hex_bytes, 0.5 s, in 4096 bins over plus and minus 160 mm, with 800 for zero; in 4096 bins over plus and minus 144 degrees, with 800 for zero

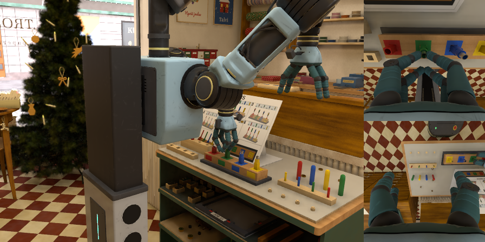R 366 125 951, 0 100 0, -61 0 79, 112, tips 19 -66 131, 19 66 131, -19 66 131, -19 -66 131. L 174 384 1191, 2 100 1, 61 0 -79, 6, tips 18 10 130, 19 -12 129, -19 -6 130, -19 7 130. Base. Camera 481, 0 23 97, 100 -1 0

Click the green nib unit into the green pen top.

7EB7FF8088008008000008008008008008008008008008008008008008117FE721800800800DA37FF88780B80074481180075F8188008A1818800800800
